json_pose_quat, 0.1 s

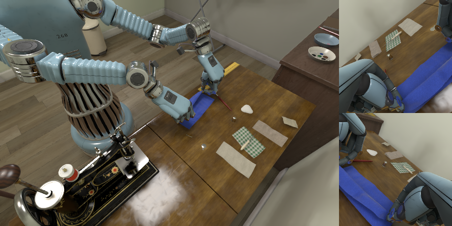R 586 339 47, -23 6 -97, 76 63 -14, 0, tips 19 79 125, 18 95 126, 7 67 80, -9 64 58, -22 62 51. L 517 504 47, -27 -12 -95, -91 -29 30, 0, tips 17 -76 127, 19 -92 127, 7 -71 69, -9 -64 58, -22 -62 51. Camera 923 110 592, -54 28 -80, 47 88 0
{"right": {"position": [0.586, 0.339, 0.047], "rotation": [0.117, -0.427, -0.896, 0.023], "gripper": 0.000, "thumb": [0.019, 0.079, 0.125], "index": [0.018, 0.095, 0.126], "middle": [0.007, 0.067, 0.080], "ring": [-0.009, 0.064, 0.058], "little": [-0.022, 0.062, 0.051]}, "left": {"position": [0.517, 0.504, 0.047], "rotation": [0.129, 0.799, -0.582, -0.077], "gripper": 0.000, "thumb": [0.017, -0.076, 0.127], "index": [0.019, -0.092, 0.127], "middle": [0.007, -0.071, 0.069], "ring": [-0.009, -0.064, 0.058], "little": [-0.022, -0.062, 0.051]}}

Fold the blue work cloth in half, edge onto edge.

{"right": {"position": [0.599, 0.344, 0.039], "rotation": [0.129, -0.427, -0.895, 0.015], "thumb": [0.017, 0.082, 0.124], "index": [0.018, 0.094, 0.125], "middle": [0.008, 0.066, 0.077], "ring": [-0.010, 0.065, 0.058], "little": [-0.021, 0.062, 0.051]}, "left": {"position": [0.524, 0.509, 0.039], "rotation": [0.146, 0.802, -0.573, -0.090], "thumb": [0.016, -0.082, 0.125], "index": [0.019, -0.088, 0.126], "middle": [0.007, -0.069, 0.067], "ring": [-0.010, -0.064, 0.058], "little": [-0.021, -0.062, 0.051]}}
